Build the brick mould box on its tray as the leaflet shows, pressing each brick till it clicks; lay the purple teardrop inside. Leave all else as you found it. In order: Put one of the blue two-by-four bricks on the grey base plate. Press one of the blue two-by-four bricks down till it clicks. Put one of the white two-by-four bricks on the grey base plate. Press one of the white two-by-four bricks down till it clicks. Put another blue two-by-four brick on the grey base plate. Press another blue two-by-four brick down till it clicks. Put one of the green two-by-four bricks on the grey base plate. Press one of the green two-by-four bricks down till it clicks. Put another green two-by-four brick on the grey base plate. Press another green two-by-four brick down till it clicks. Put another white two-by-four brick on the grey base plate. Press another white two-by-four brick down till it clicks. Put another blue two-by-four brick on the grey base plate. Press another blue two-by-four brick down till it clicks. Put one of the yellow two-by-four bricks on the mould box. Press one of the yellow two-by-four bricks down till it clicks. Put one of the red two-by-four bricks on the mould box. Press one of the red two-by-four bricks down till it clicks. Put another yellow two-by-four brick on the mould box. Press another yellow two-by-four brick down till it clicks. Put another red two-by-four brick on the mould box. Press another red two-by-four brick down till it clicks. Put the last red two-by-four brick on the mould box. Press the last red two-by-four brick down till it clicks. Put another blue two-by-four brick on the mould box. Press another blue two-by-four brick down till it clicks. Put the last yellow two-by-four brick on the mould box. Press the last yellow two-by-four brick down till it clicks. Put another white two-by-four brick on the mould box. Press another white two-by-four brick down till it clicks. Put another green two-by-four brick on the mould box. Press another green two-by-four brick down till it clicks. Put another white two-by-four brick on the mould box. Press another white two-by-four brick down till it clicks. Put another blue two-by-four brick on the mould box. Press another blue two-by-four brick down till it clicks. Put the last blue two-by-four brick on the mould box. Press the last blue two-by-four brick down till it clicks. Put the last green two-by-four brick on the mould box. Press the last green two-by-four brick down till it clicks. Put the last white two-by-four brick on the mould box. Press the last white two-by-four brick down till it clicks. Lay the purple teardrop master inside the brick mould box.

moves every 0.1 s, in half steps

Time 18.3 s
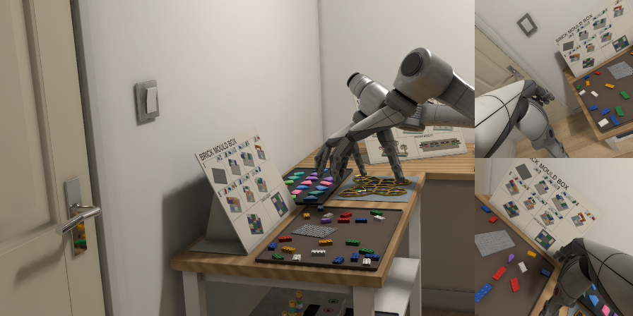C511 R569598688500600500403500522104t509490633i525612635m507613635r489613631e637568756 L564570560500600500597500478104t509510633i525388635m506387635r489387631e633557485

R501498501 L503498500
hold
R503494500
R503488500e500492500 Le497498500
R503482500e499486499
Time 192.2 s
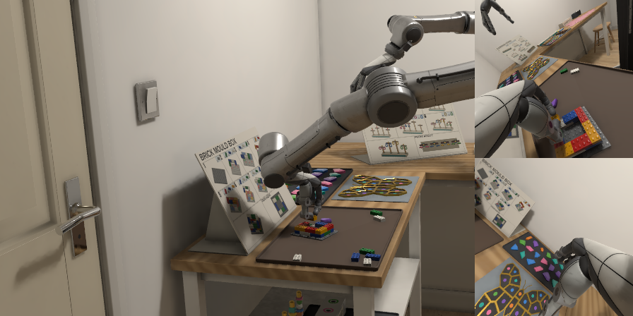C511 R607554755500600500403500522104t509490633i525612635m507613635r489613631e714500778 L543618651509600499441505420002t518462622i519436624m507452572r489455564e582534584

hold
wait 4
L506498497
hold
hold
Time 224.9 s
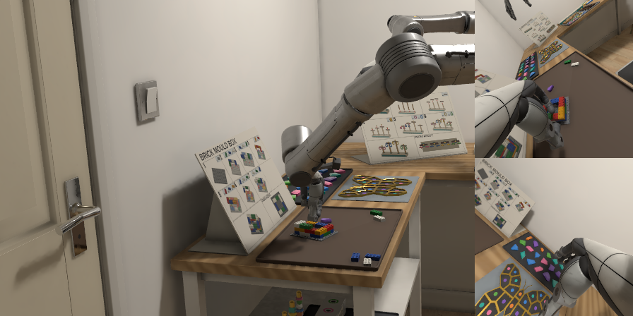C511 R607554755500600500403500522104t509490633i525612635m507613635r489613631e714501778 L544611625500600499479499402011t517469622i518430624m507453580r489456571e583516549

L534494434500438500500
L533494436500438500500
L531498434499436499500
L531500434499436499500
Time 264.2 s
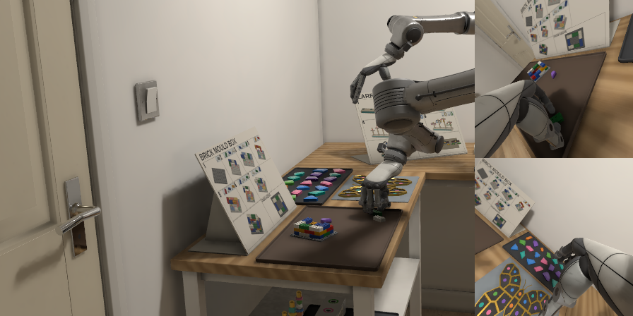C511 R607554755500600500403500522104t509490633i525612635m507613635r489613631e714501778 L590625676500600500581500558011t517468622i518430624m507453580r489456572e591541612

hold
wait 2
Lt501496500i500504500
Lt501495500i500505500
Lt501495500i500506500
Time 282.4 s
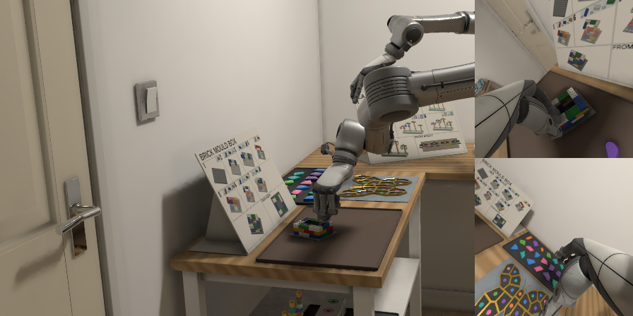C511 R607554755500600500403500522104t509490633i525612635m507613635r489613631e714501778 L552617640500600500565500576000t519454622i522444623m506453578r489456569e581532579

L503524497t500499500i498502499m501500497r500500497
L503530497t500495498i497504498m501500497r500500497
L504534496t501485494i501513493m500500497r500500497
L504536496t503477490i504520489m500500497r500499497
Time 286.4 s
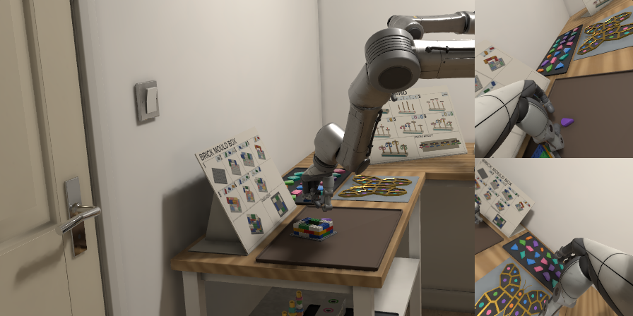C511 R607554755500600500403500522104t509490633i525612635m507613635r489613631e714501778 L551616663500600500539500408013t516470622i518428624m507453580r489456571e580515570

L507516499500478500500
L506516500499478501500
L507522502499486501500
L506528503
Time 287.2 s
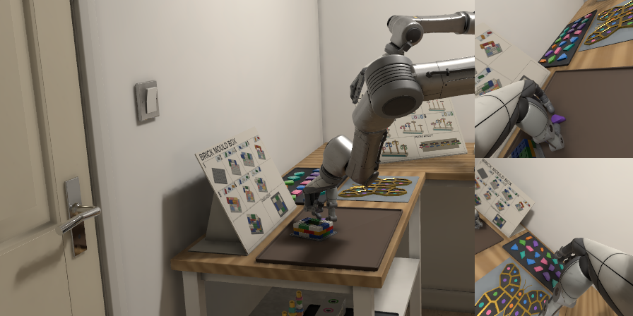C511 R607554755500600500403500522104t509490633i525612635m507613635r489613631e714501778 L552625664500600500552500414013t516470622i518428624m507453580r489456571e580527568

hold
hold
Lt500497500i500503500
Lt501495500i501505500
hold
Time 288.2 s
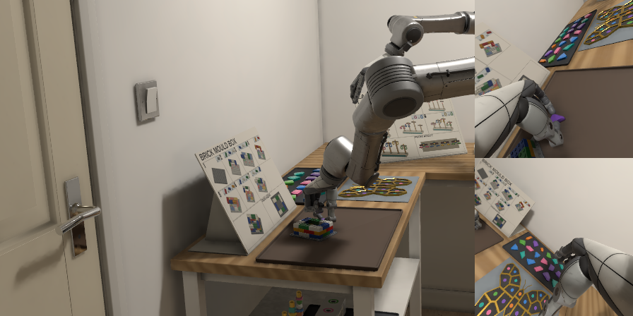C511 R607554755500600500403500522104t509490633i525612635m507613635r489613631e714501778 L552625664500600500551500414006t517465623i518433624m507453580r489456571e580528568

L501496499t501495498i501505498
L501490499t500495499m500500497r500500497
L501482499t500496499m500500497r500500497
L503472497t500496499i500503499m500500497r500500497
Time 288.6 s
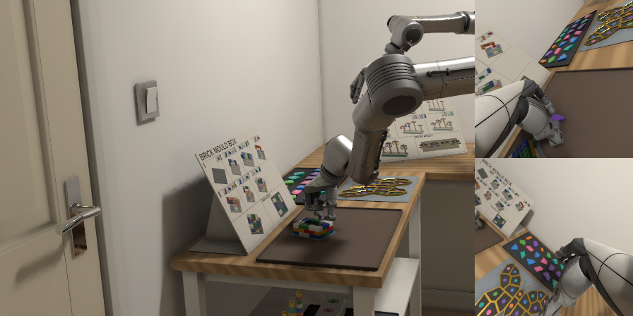C511 R607554755500600500403500522104t509490633i525612635m507613635r489613631e714501778 L552624664500600500551500414004t517464622i519435623m507453575r489456567e580526568

L500460492500498503500t500496499m500500497r500499497e499460501
L495450480496494507500e499452493
L485446461493492513500e502452482
L476456437491490514500
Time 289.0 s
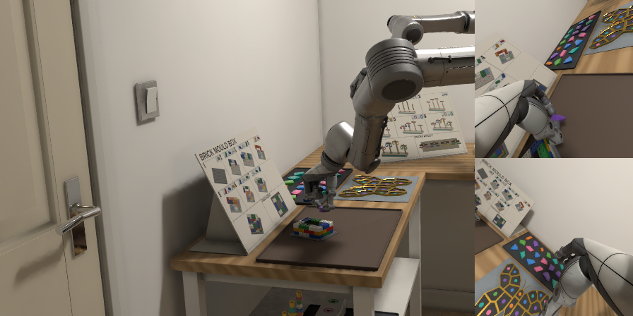C511 R607554755500600500403500522104t509490633i525612635m507613635r489613631e714500778 L550615660495600497554500416004t517464622i518435623m507453572r489455564e580518565

L469474419490490515500
L467492413487488515500
L471510423488490514500
L477518444491492511500
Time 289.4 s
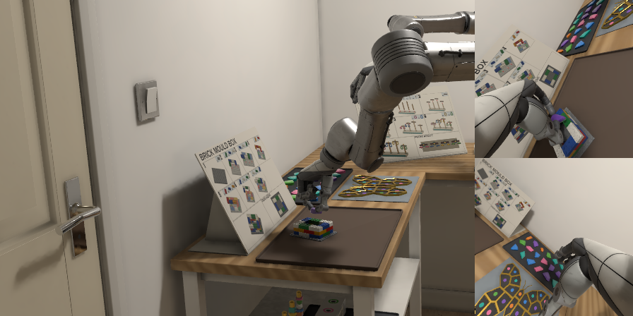C511 R607554755500600500403500522104t509490633i525612635m507613635r489613631e714501778 L543612644485598489561500420004t517464622i518435623m507453572r489455564e581515555

L488516467494496506500
L496508487497498503500
Le498498507
L501498499
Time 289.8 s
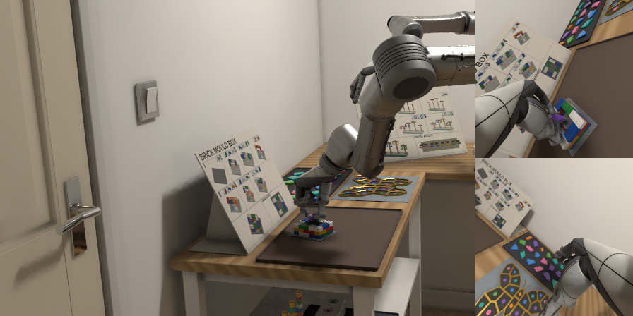C511 R607554755500600500403500522104t509490633i525612635m507613635r489613631e714501778 L541615640482597486562500422004t517464622i518435623m507453572r489455564e582517553

hold
hold
hold
L499500499
L497504500500498500500
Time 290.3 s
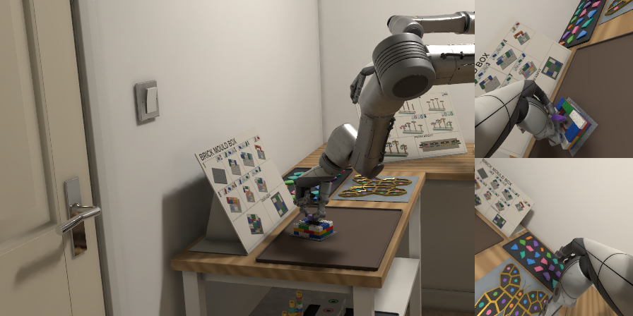C511 R607554755500600500403500522104t509490633i525612635m507613635r489613631e714501778 L541615639482597486562500422004t517464622i518435623m507453572r489455564e582516554

L499508499
L501510499
L504508502
L506506503501500499500
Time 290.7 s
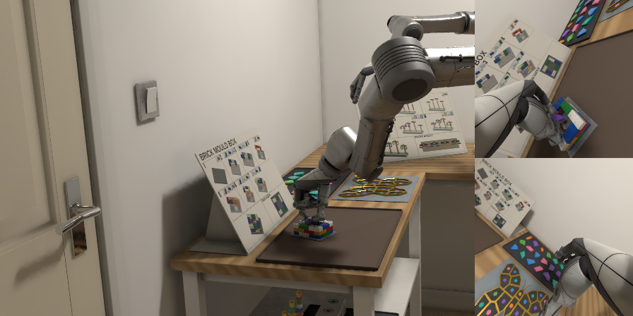C511 R607554755500600500403500522104t509490633i525612635m507613635r489613631e714501778 L540617640482597486563500422004t517464622i518435623m507453572r489455564e581518554

L503504500510500488500
L497506494519500479500
L495504491522500476500t500496498m500499499r500499499
L497502491517500481500t500496498
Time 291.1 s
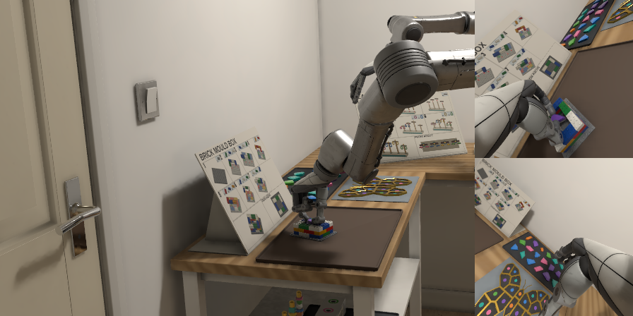C511 R607554755500600500403500522104t509490633i525612635m507613635r489613631e714501778 L541618640492599494563500422004t517464622i518435623m507453572r489455564e582520551

L500500494510500488500t499496498
Lt499496499
L501498499t499496499
Lt499496499
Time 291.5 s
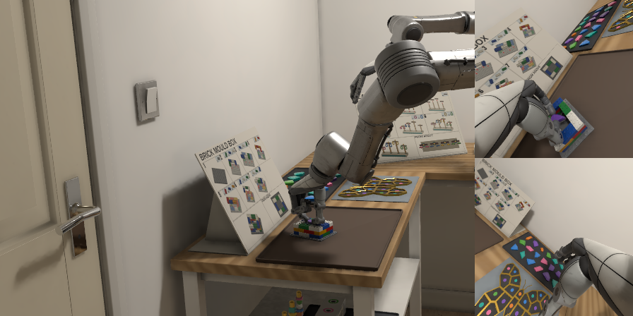C511 R607554755500600500403500522104t509490633i525612635m507613635r489613631e714501778 L541619640500600500563500422004t517464622i518434623m507452571r489454563e582520550

Lt499497499i500502499
Lt500499500i500501500
Lt500501500i500499500
hold
L501496499
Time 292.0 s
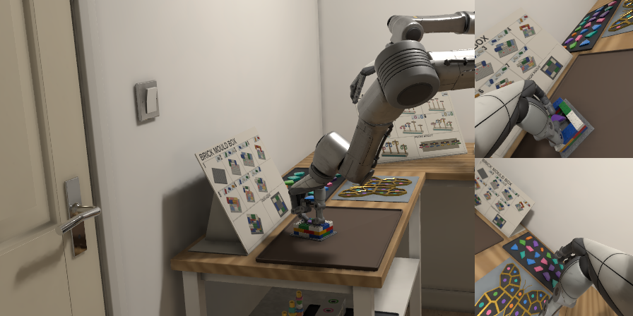C511 R607554755500600500403500522104t509490633i525612635m507613635r489613631e714501778 L541619640500600500563500422006t517465622i518433624m507452571r489454563e582520550

L501494499m500500501r500500501
L501492499t500501500m500501504r500501504
L503486497m500500506r500501505
L503480497m500500506r500501505
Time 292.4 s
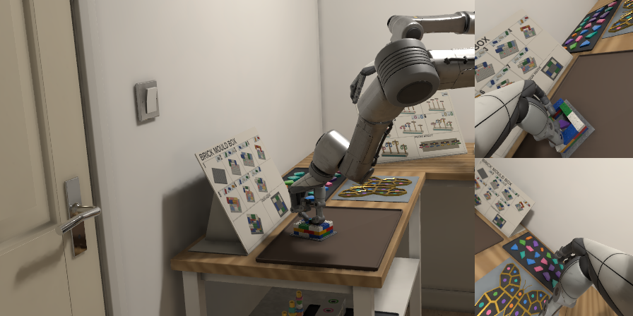C511 R607554755500600500403500522104t509490633i525612635m507613635r489613631e714501778 L541617640500600500563500422006t517465622i518433623m507453575r489455567e582519550

L503482497m500501504r500501504
Lm500500502
L501498499m500500502
Lr500500501
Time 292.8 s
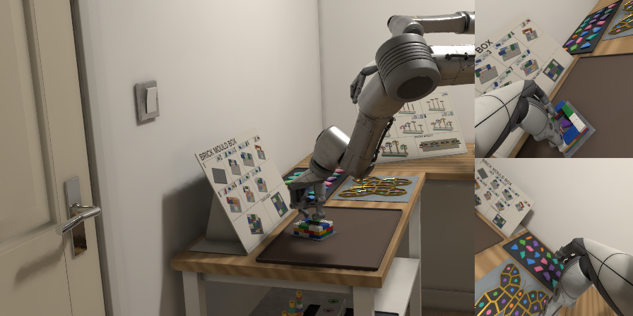C511 R607554755500600500403500522104t509490633i525612635m507613635r489613631e714501778 L541615640500600500563500422006t517465622i518433623m507453579r489456571e582517550

hold
hold
L503486497t499504500i499496500
L503472497t499507500i499493500
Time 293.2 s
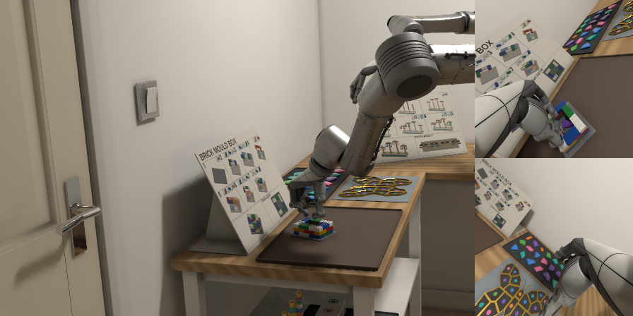C511 R607554755500600500403500522104t509490633i525612635m507613635r489613631e714501778 L541614640500600500563500422009t517467622i518431623m507453580r489456571e582516550

L503454497t498510500i498490500e501454510
L506438497t498511500i499489500
L514420498t498511502i499489502
L524416496t497511505i499489505
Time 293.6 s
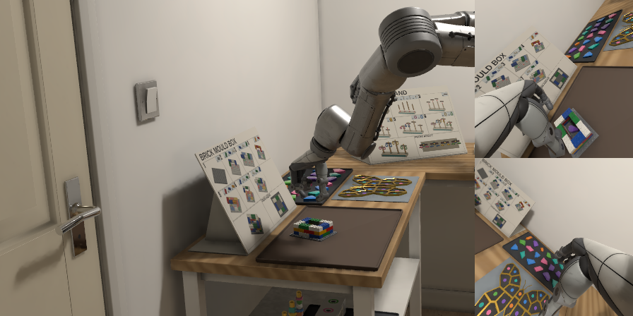C511 R607554755500600500403500522104t509490633i525612635m507613635r489613631e714500778 L542600640500600500563500422029t515480623i517417625m507453580r489456571e584505549

L534442495t497515508i500489508
L538476494t497512509i500491509
L526494495t498509506
Lt499503503i500496503
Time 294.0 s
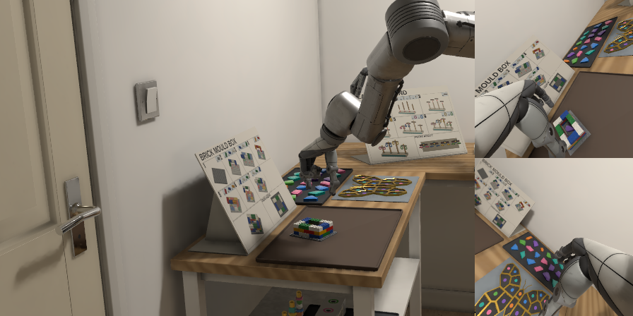C511 R607554755500600500403500522104t509490633i525612635m507613635r489613631e714501778 L548595639500600500563500422049t511494633i516406635m507453580r489456571e586499546

Lt500501501
Lt500499500
Lt500501500
L503500497t500501500
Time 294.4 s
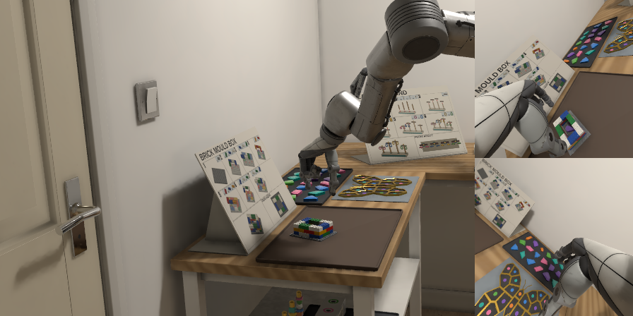C511 R607554755500600500403500522104t509490633i525612635m507613635r489613631e714501778 L548595639500600500563500422050t511494634i516404635m507453580r489456571e586498546

hold
hold
hold
hold
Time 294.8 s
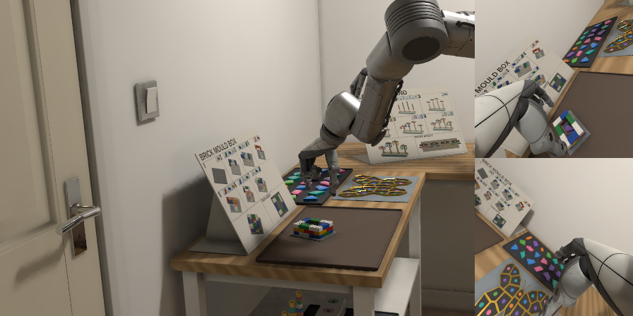C511 R607554755500600500403500522104t509490633i525612635m507613635r489613631e714501778 L548595639500600500563500422051t511495634i516404635m507453580r489456571e586499546

hold
hold
hold
hold
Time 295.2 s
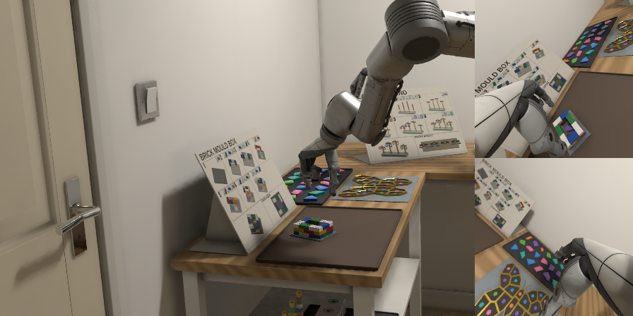C511 R607554755500600500403500522104t509490633i525612635m507613635r489613631e714501778 L548595639500600500563500422051t511495634i516404635m507453580r489456571e586499546

done
